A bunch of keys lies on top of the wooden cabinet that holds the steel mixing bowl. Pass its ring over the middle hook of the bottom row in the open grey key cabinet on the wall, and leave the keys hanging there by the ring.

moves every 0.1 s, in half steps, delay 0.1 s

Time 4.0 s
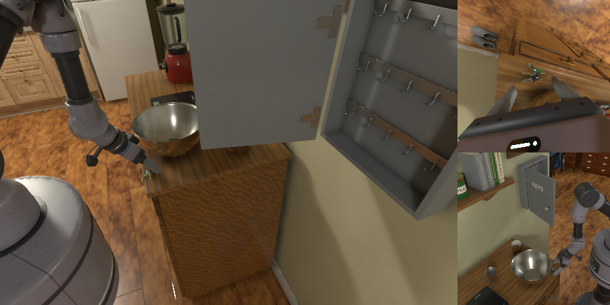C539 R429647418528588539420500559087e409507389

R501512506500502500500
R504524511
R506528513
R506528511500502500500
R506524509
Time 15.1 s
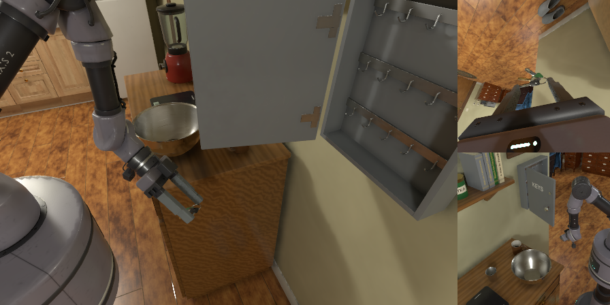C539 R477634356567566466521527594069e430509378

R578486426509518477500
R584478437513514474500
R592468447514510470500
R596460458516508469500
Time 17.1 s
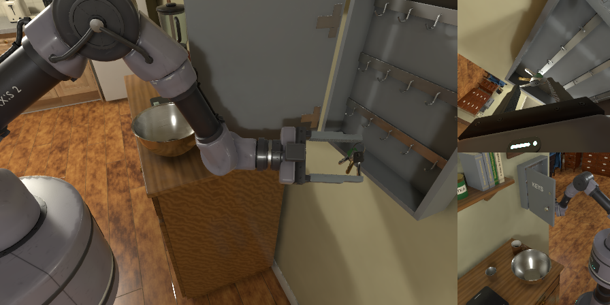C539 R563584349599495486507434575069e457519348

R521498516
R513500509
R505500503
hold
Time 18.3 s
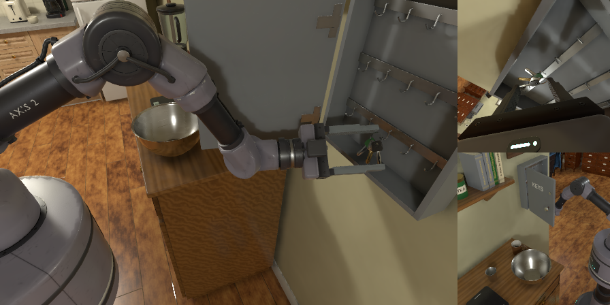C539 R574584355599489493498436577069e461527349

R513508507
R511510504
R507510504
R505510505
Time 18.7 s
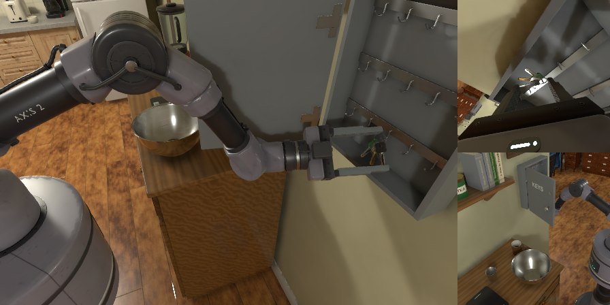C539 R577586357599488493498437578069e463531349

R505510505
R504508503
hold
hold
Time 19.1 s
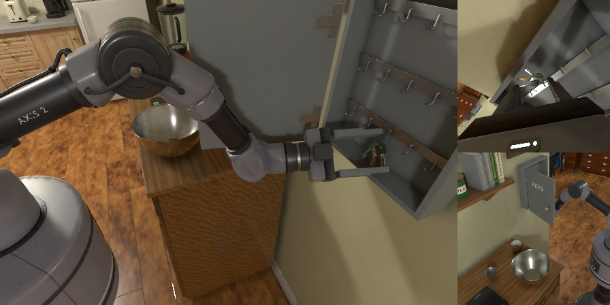C539 R578588357599488493497437577069e464533349

R500502500500500502510
hold
hold
R500502500500500500500
hold
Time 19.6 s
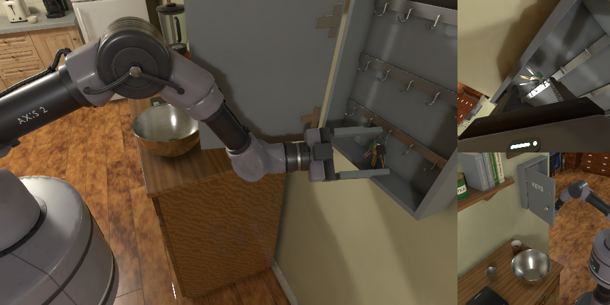C539 R578588357599488493498437577079e464533349

hold
R490500500
R472502498
R455500489
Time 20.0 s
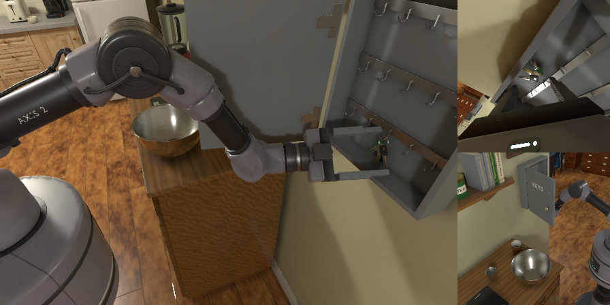C539 R577588357599488493498437577079e463532350

R446496473
R444494462500500500521
R449494461
R458494467
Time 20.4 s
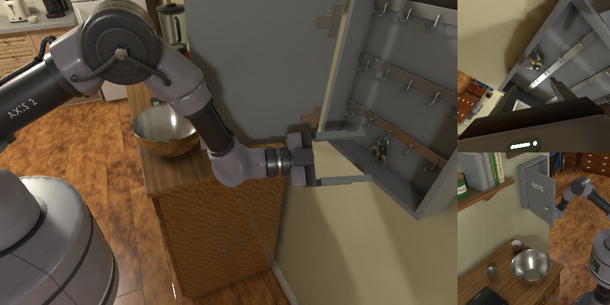C539 R566588352599489494498437577079e461525347

R468496475
R480498486
hold
R500500498
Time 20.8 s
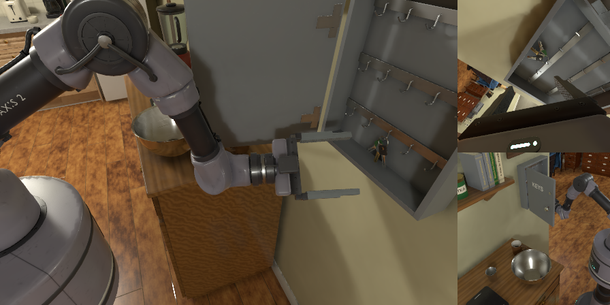C539 R558587347599489494498437577100e459521345

hold
hold
hold
hold
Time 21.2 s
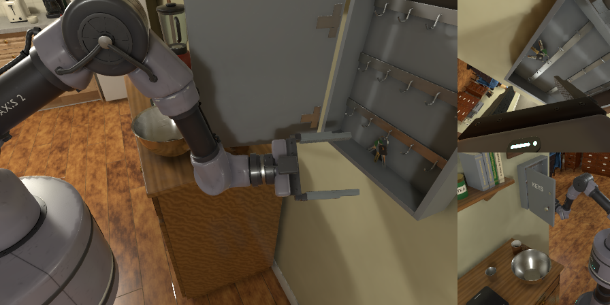C539 R558587347599489494498437577100e459522345

hold
hold
hold
hold
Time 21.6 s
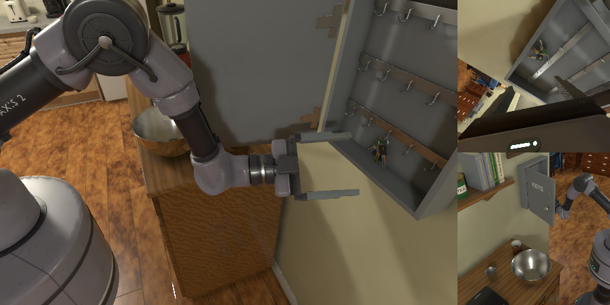C539 R558587347599489494498437577100e459522345

hold
hold
hold
hold
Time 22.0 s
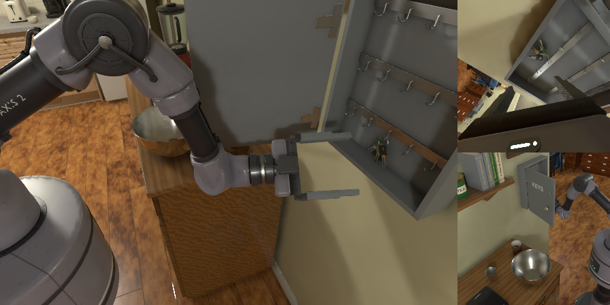C539 R558587347599489494498437577100e459522345

done
